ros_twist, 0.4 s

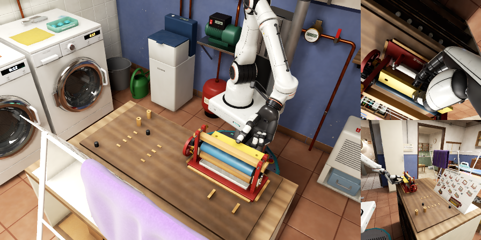R 465 326 127, 99 11 -6, -6 -1 -100, 3, tips 22 54 176, 34 78 178, 8 78 178, -14 61 80, -31 59 72. Base. Camera 1182 786 909, -51 -57 -64, -76 65 2

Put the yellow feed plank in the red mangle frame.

twist: {linear: {x: 0.000, y: 0.000, z: -0.045}, angular: {x: 0.00, y: 0.00, z: 0.00}}
gripper: {position: 0.000}
thumb: {thumb_x: 0.000, thumb_y: 0.000, thumb_z: 0.000}
index: {index_x: 0.000, index_y: 0.000, index_z: 0.000}
middle: {middle_x: 0.000, middle_y: 0.000, middle_z: 0.000}
ring: {ring_x: 0.000, ring_y: 0.000, ring_z: 0.000}
little: {little_x: 0.000, little_y: 0.000, little_z: 0.000}
cmd_vel: {linear: {x: 0.000, y: 0.000}, angular: {z: 0.000}}
